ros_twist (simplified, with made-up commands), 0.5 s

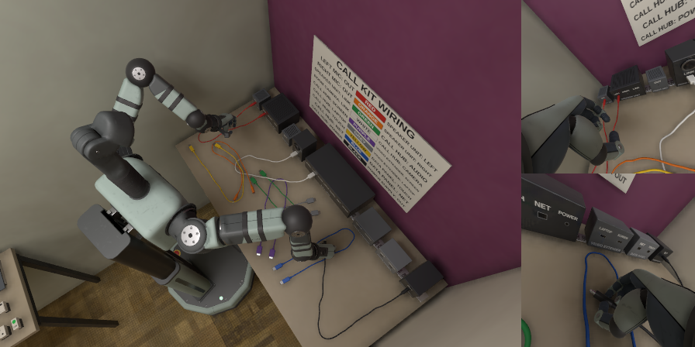R 389 -487 5, 27 18 -95, 56 -83 0, 1, tips 15 28 90, 16 46 91, 6 37 57, -8 34 50. L 483 82 204, 7 -19 -98, -94 -34 0, 10, tips 14 -23 91, 15 -55 92, 6 -37 62, -9 -34 55. Base. Camera 66 -592 1411, 26 34 -91, 66 -74 -9

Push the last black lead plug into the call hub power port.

right_twist: {linear: {x: 0.014, y: 0.045, z: 0.110}, angular: {x: 0.02, y: 0.00, z: -0.71}}
right_gripper: {position: 0.000}
right_thumb: {thumb_x: 0.000, thumb_y: 0.000, thumb_z: 0.000}
right_index: {index_x: 0.000, index_y: 0.000, index_z: 0.000}
right_middle: {middle_x: 0.000, middle_y: 0.002, middle_z: -0.004}
right_ring: {ring_x: 0.000, ring_y: 0.002, ring_z: -0.004}
left_twist: {linear: {x: 0.000, y: 0.000, z: 0.000}, angular: {x: 0.00, y: 0.00, z: 0.00}}
left_gripper: {position: 0.010}
left_thumb: {thumb_x: 0.000, thumb_y: 0.000, thumb_z: 0.000}
left_index: {index_x: 0.000, index_y: 0.000, index_z: 0.000}
left_middle: {middle_x: 0.000, middle_y: 0.000, middle_z: 0.000}
left_ring: {ring_x: 0.000, ring_y: 0.000, ring_z: 0.000}
cmd_vel: {linear: {x: 0.000, y: 0.000}, angular: {z: 0.000}}
